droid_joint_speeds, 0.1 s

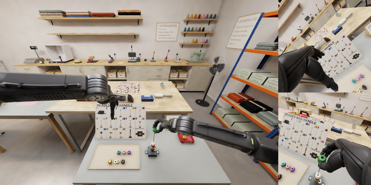R joints 70 57 -85 120 46 -47 86, 509 -109 261, 0 50 -87, 100 0 0, 19, tips 12 24 104, 21 55 105, 5 56 105, -8 36 47, -19 35 42. L joints 127 40 -113 118 78 -70 80, 502 112 424, 0 0 -100, -100 0 0, 81, tips 13 10 103, 18 -89 104, 3 -90 105, -11 -90 102, -24 -88 86. Torso joints 821. Base. Camera 144 -3 736, 86 -2 -51, -2 -100 0

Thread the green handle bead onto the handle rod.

[-0.04, -0.02, -0.01, -0.02, -0.05, 0.03, 0.01, 0.95, 0.000, 0.000, 0.000, 0.000, 0.000, 0.000, 0.000, 0.000, 0.000, 0.000, 0.000, 0.000, 0.000, 0.000, 0.000, 0.00, 0.00, 0.00, 0.00, 0.00, 0.00, 0.00, 0.00, 0.000, 0.000, 0.000, 0.000, 0.000, 0.000, 0.000, 0.000, 0.000, 0.000, 0.000, 0.000, 0.000, 0.000, 0.000, 0.000, 0.000, 0.000, 0.00]
